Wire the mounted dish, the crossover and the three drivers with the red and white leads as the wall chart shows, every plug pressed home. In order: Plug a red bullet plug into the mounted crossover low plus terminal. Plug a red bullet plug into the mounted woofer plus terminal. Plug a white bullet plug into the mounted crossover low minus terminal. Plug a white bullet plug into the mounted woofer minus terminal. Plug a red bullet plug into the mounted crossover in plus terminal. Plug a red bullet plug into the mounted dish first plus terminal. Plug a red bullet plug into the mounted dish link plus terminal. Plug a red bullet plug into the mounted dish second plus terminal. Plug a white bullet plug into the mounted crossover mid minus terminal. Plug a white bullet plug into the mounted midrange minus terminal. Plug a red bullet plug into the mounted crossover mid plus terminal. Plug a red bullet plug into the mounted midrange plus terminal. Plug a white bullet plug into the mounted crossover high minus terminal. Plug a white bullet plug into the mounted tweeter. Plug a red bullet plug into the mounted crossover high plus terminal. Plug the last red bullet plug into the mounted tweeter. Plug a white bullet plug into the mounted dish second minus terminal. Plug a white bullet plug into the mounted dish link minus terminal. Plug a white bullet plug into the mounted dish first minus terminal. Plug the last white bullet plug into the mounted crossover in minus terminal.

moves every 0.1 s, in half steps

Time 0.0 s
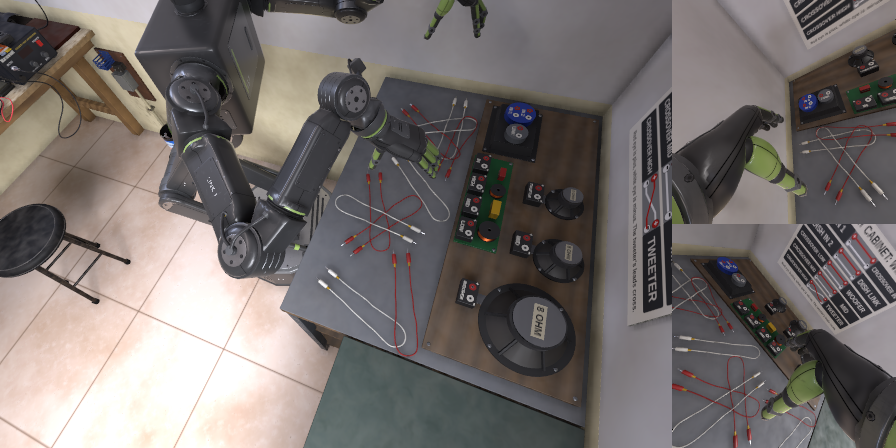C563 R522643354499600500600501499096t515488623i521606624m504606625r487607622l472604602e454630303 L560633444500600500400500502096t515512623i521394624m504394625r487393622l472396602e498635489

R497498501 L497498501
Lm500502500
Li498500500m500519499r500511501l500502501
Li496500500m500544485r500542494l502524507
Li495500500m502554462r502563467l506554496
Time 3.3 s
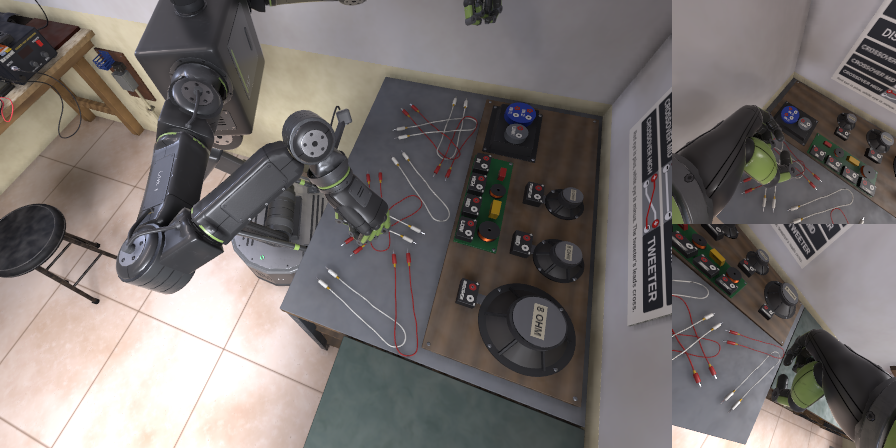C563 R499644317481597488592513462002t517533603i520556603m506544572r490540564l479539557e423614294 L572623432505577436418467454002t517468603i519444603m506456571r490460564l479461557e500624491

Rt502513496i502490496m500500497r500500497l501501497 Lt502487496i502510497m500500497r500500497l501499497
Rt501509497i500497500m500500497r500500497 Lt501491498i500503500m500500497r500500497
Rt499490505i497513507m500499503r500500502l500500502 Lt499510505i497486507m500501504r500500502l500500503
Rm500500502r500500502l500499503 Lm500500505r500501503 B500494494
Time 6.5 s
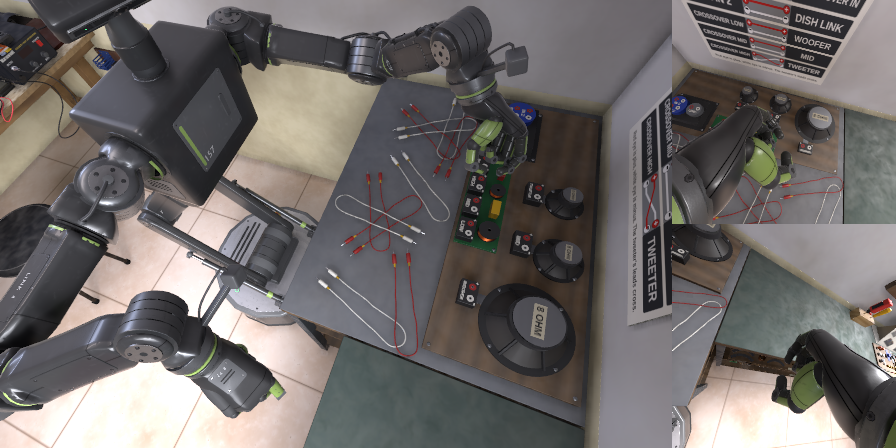C563 R459650259490598515577517438011t517529606i518566608m506543574r490540566l479539559e371617251 L555623331483577438407467485011t517472606i517435608m506456574r490460566l479461559e508624411

R566526587549500475500
R569522601558504474500
R569514612567508473500
R569502618577512475500
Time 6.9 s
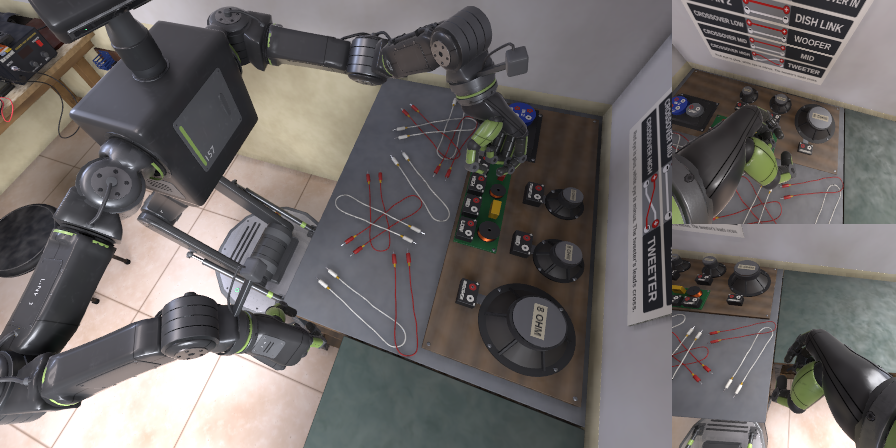C563 R474654282509582556578529445011t517529606i518566608m506543574r490540566l479539559e377622250 L555623331483577438407467485011t517472606i517435608m506456574r490460566l479461559e508624411

R568490620584516478500
R565476612593520484500e528538500
R560464602600524488500e529536503
R559454584604530493500e526542506
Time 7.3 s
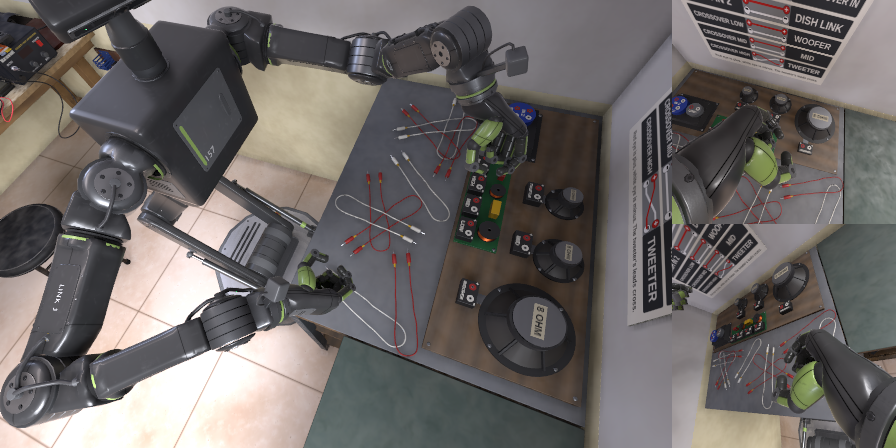C563 R489647307528526592575555462011t517529606i518566608m506543574r490540566l479539559e383631250 L555623331483577438407467485011t517472606i517435608m506456574r490460566l479461559e508624411

R555452561608532500500e522550509
R552456536610534506500e523550512
R553464513612536511500e523552513
R551476492610536516500
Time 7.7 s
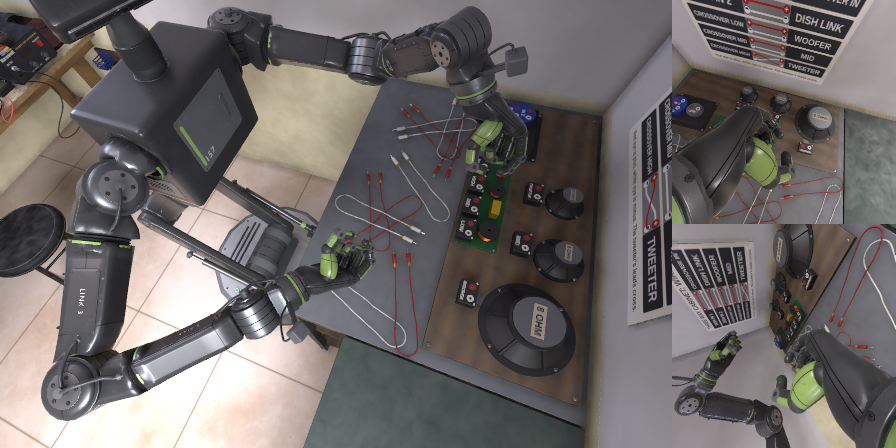C563 R502636312552457574565576499011t517529606i518566608m506543574r490540566l479539559e388641252 L555623331483577438407467485011t517472606i517435608m506456574r490460566l479461559e508624411

R545494475605536519500
R538514464599536521500
R532532457593534520500
R525546454586534522500
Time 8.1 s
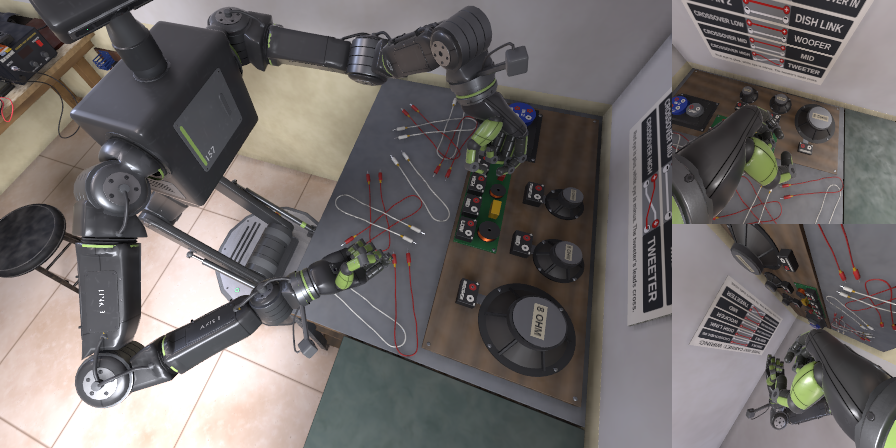C563 R511640301573434515558572538011t517529606i518566608m506543574r490540566l479539559e392652257 L555623331483577438407467485011t517472606i517435608m506456574r490460566l479461559e508624411

R515556457578532521500
R508560464570530520500e507532520
R503562471560528518500e507524516
R499556476550524516500
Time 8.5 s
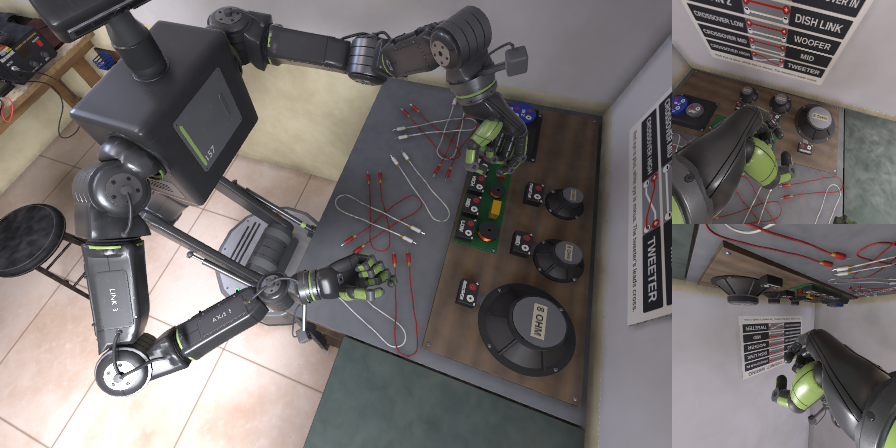C563 R513654291580449469559557557011t517529606i518566608m506543574r490540566l479539559e393659261 L555623331483577438407467485011t517472606i517435608m506456574r490460566l479461559e508624411

R496552483540520514500
R496540490530516512500
R496526494519510507500
R496512499509506504500
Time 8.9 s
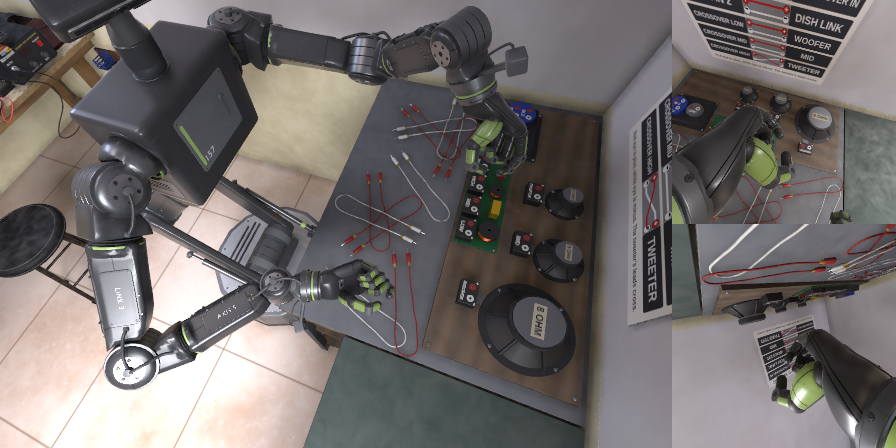C563 R512662288579463452561549562011t517529606i518566608m506543574r490540566l479539559e393663264 L555623331483577438407467485011t517472606i517435608m506456574r490460566l479461559e508624411

hold
hold
hold
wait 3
R497494503
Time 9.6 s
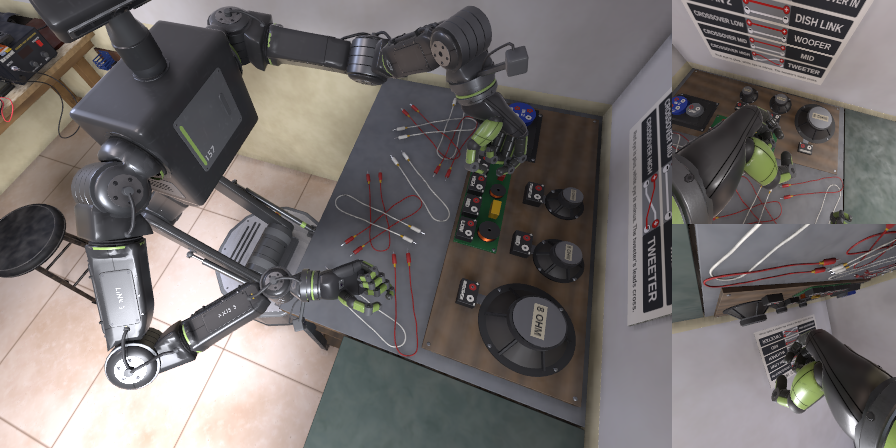C563 R512662288579463451561549562011t517529606i518566608m506543574r490540566l479539559e393663264 L555623331483577438407467485011t517472606i517435608m506456574r490460566l479461559e508624411

hold
R499496504
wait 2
R500498504513500499500 L491508522489500506500e505520530
R499500508530502501500 L480522544477500514500e507544568
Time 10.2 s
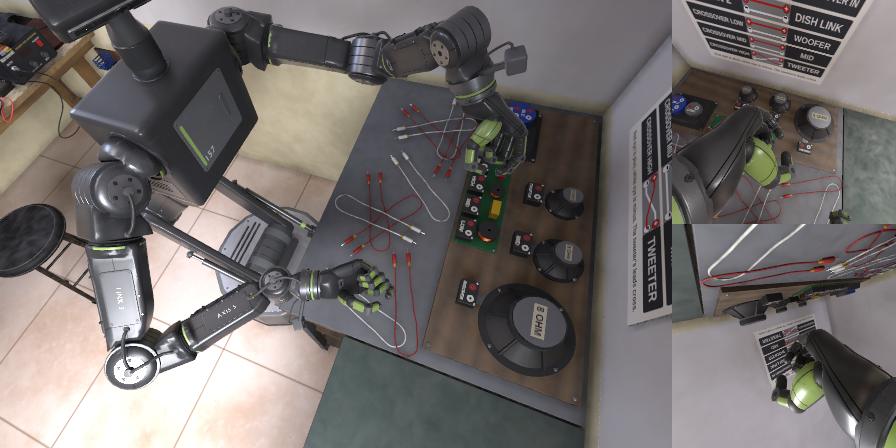C563 R512662288579465449562547563011t517529606i518566608m506543574r490540566l479539559e393663264 L555624332482575436407465486011t517472606i517435608m506456574r490460566l479461559e508625414

R499500513547502502500 L470546574463502522500
R500502515558504502500e506512511 L461564596453506524500
R501504513563504504500e508514512 L457578608451512521500
R502504512565504505500e509514510 L454580609452516517500
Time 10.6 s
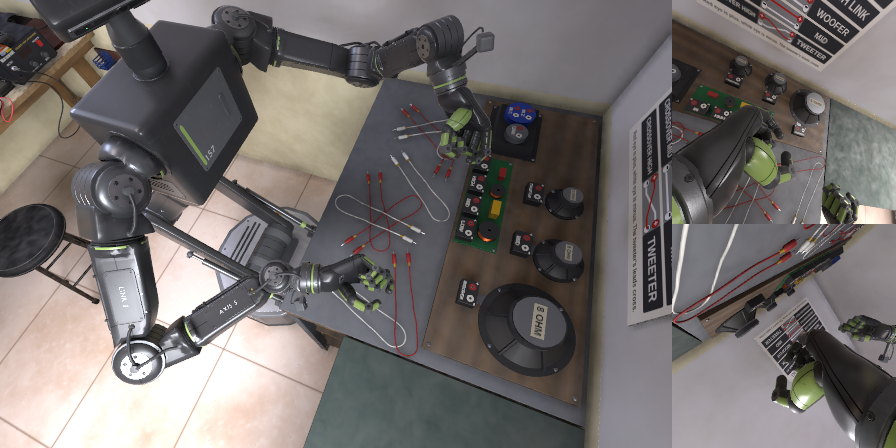C563 R512664290578489438563520575011t517529606i518566608m506543574r490540566l479539559e394666266 L547636349470548418414450502011t517472606i517435608m506456574r490460566l479461559e503648438

R501506509564506507500e509512510 L451578610458520518500
R500506506563506508500 L449568609463524517500
R501506507565506511500 L447550615469524522500
R501510507563508515500 L444530618479524530500
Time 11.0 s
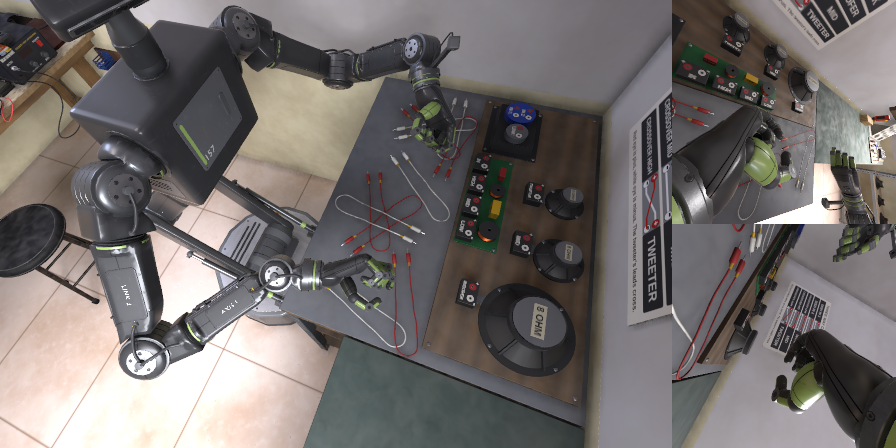C563 R512667291574525438566488574011t517529606i518566608m506543574r490540566l479539559e396668268 L536649372452520414424443529011t517472606i517435608m506456574r490460566l479461559e486666459

R501510507562508517500 L443508615493518545500
R501512507562510517500 L445492605504510555500
R503514508561512520500 L451484590514502562500
R505516509559512524500 L457486575520496562500
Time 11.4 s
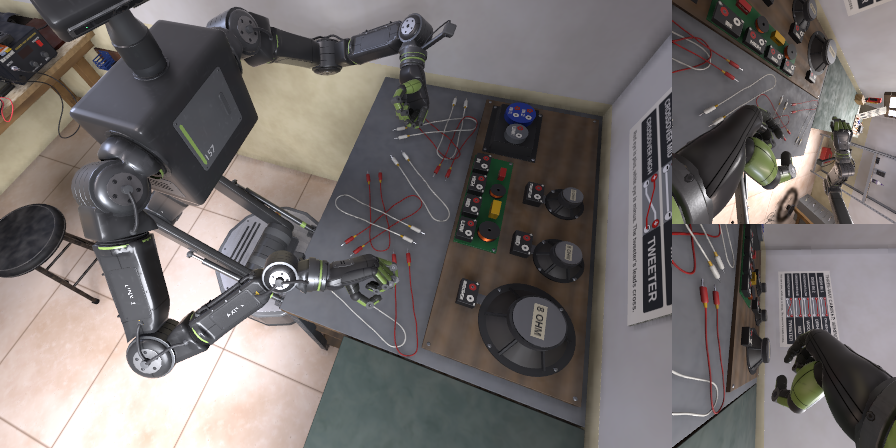C563 R513672294564560453574466558011t517529606i518566608m506543574r490540566l479539559e400668268 L525649395443500418452419533011t517472606i517435608m506456574r490460566l479461559e478663474

R506518511557514525500 L465492561521490560500
R506522517556518527500 L468496552522486558500e479476541
R507526525553522530500 L475500540519488544500
R510526530549526533500 L483502526512492529500
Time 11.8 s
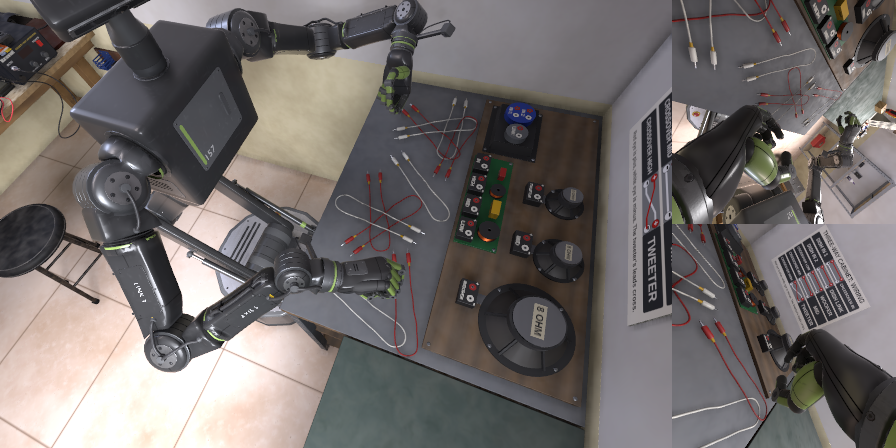C563 R514678298544587476588464532011t517529606i518566608m506543574r490540566l479539559e407670272 L519648406453492412486402517011t517472606i517435608m506456574r490460566l479461559e474657483

R510526534547530532500 L491500511505496515500
R508528540546534530500
R508528540546538525500
R507528537548538519500
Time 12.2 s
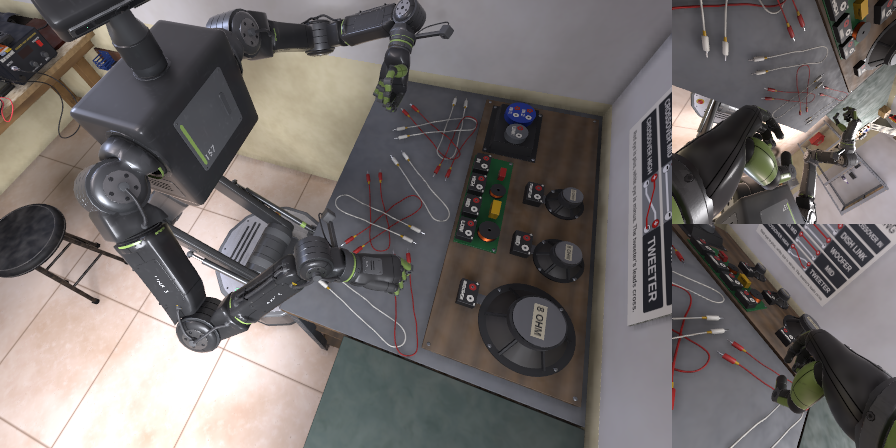C563 R515685308521598501598479498011t517529606i518566608m506543574r490540566l479539559e418676282 L518648407455490411492401514011t517472606i517435608m506456574r490460566l479461559e473656484

R503530529552536515500
R501528520552532510500
R499520508539524505500
R499510504525514502500
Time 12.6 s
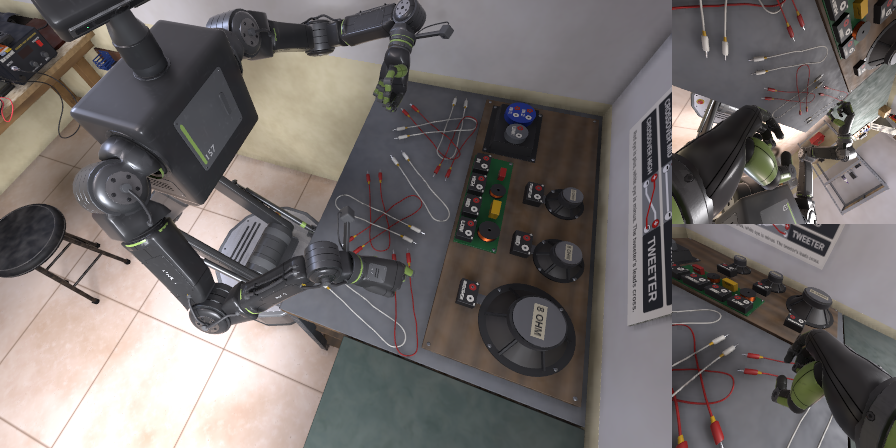C563 R516690314516594531595494471011t517529606i518566608m506543574r490540566l479539559e418681291 L518648407455490411492401515011t517472606i517435608m506456574r490460566l479461559e473656484

R498504499513506499500
R498502499507502499500
R498500499
hold
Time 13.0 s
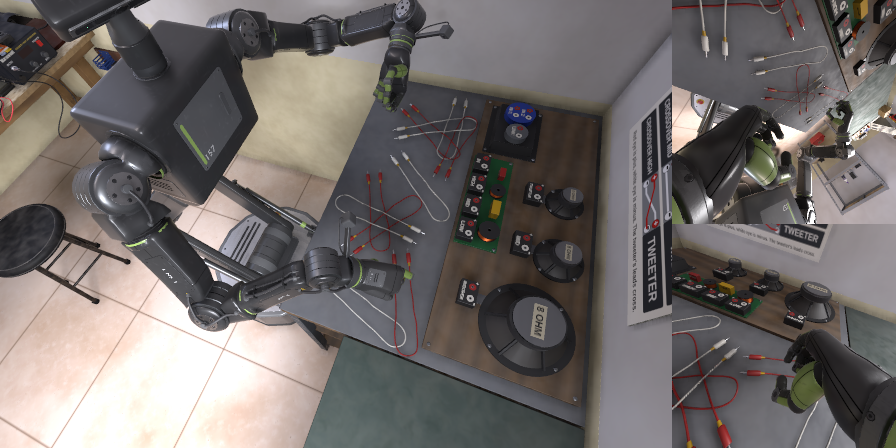C563 R516691314517591537594496467011t517529606i518566608m506543574r490540566l479539559e417682292 L518648407455490411492401515011t517472606i517435608m506456574r490460566l479461559e473656484

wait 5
R497498497 L494496498
hold
R497498497 L496496499
hold
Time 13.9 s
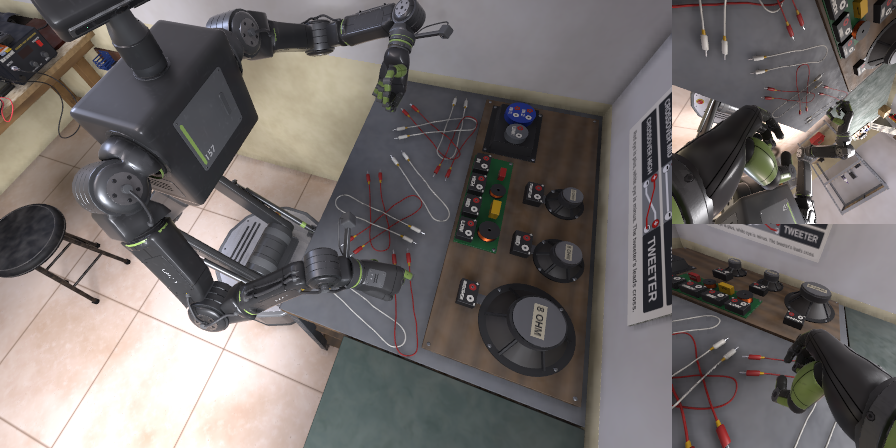C563 R516691314517591537594496467011t517529606i518566608m506543574r490540566l479539559e417682292 L518648407455490411492401515011t517472606i517435608m506456574r490460566l479461559e473656484

hold
R505516519
R512534539501498503500
R515542547501496503500
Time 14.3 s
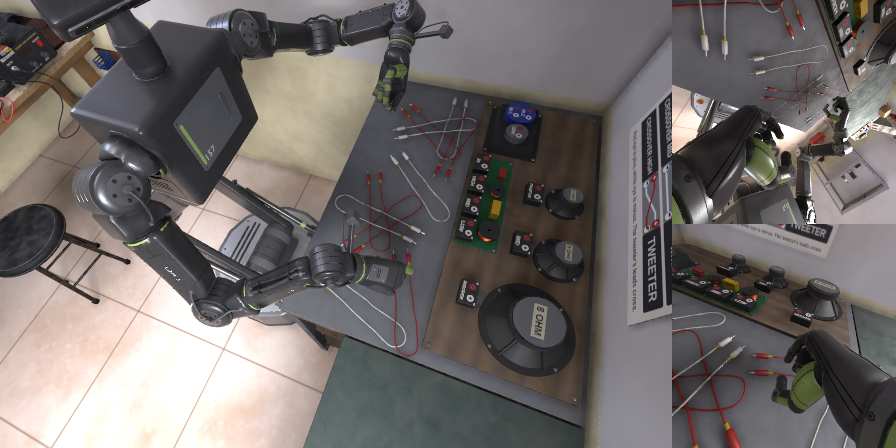C563 R518696319515591538595497468011t517529606i518566608m506543574r490540566l479539559e418683294 L518648407455490411492401515011t517472606i517435608m506456574r490460566l479461559e473656484

R514540545500496500500
R510540530
R503536514500498500500
R499530504
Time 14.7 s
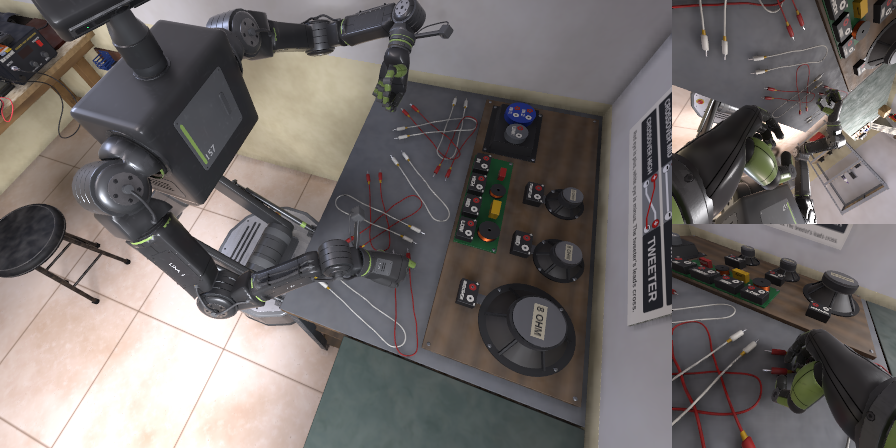C563 R520705325514591538596497470011t517529606i518566608m506543574r490540566l479539559e418685299 L518648407455490411492401515011t517472606i517435608m506456574r490460566l479461559e473656484

R497522501t500505500i500495500
R498514499
R498512499i501495500
Ri500495500
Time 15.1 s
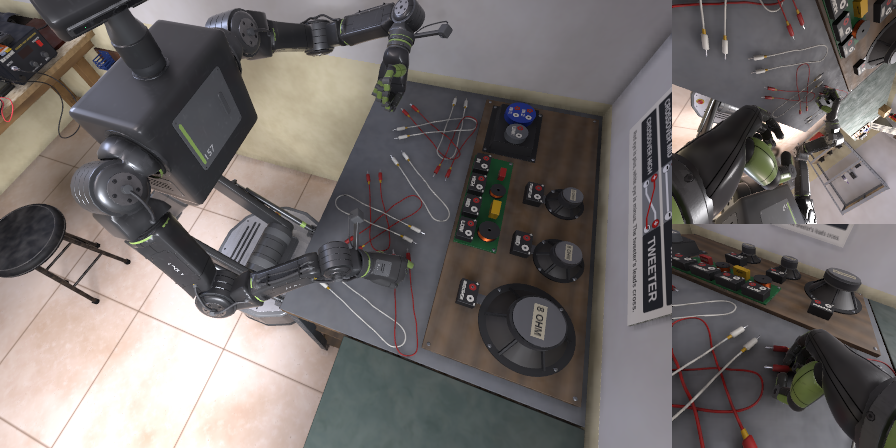C563 R520706325515591538596497471004t518533605i518560608m506543574r490540566l479539559e418686300 L517648407455490411492401515011t517472606i517435608m506456574r490460566l479461559e473656484

Ri500495500
Rt499501501i501495500
Rt499503501i501495500
Rt499500500i500499499
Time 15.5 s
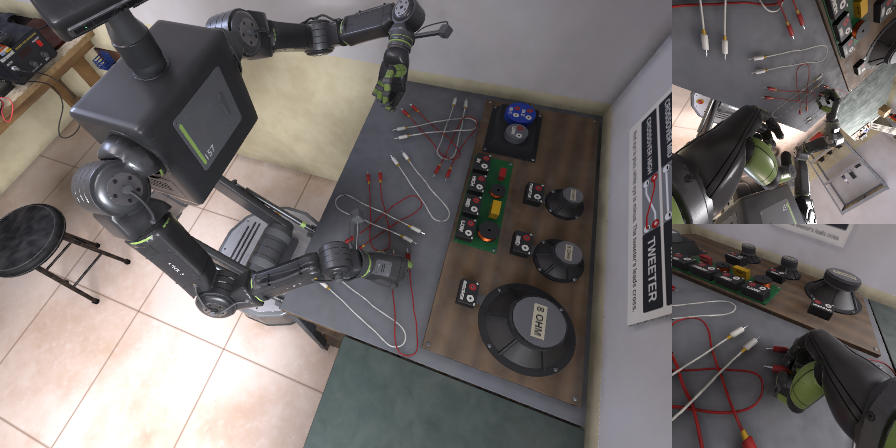C563 R520706325515591538595497471001t519534606i519556608m506543574r490540566l479539559e418686300 L517648407455490411492401515011t517472606i517435608m506456574r490460566l479461559e473656484

Rt499504499i500497498m500500498r500501498l500500498
Rt500507497i501494496m500500497r500500497
Rm500500497l501500497
Rt500507498i502492497m500500497r500500497
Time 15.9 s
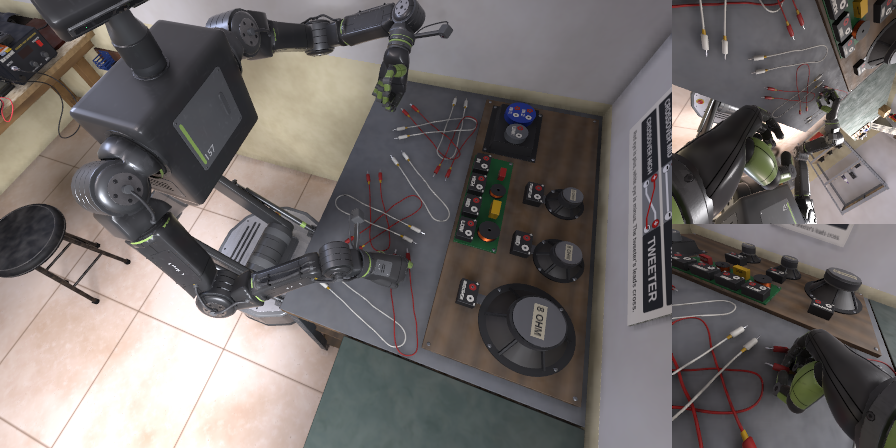C563 R520707325515591538595497471000t519535605i519556607m506543571r491540563l479539557e418686300 L518648407455490411492401515011t517472606i517435608m506456574r490460566l479461559e473656484

R498498499499500497500m500500497r500500497l501501498
R499472502493496486500m500500497r500500497l500500498
R504436506486492477500t499507497m500500497r500500497l500500498
R508396507478486469500t499506497i499495497m500500497l500500498
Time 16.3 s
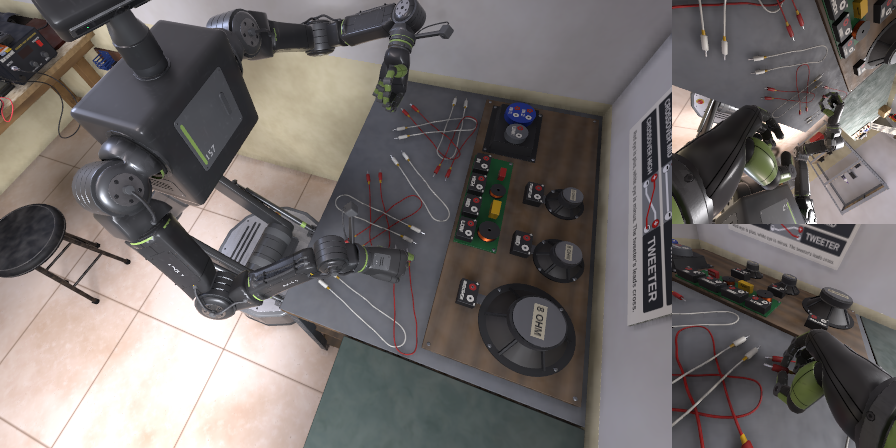C563 R521698326524592532595484475000t518535606i520555608m506543567r491540559l479540554e417686299 L518648407455490411492401515011t517472606i517435608m506456574r490460566l479461559e473656484

R511372511470480468500t500503498i499498498m500500497r499501498l500501498
R516366513464478472500m500501498l500501498
R523370518458476475500
R530376521454472475500r500502499l500501499 L498498499
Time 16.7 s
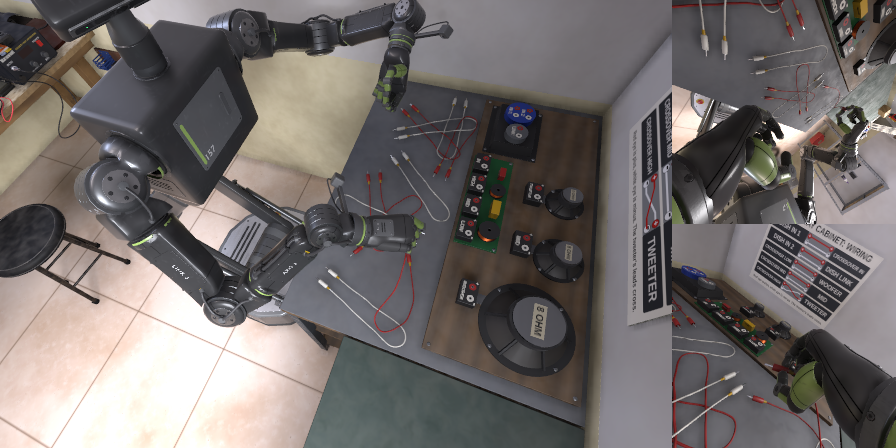C563 R526670328540591511592460500000t518535606i519556607m506544564r490541558l479541552e426679294 L518648407455490411492401515011t517472606i517435608m506456574r490460566l479461559e473656484

R539388522451470478500
R544412524449470482500
R552436527449470482500t500504498i500496498
R558460528447472481500t500505498i500495498m500501499
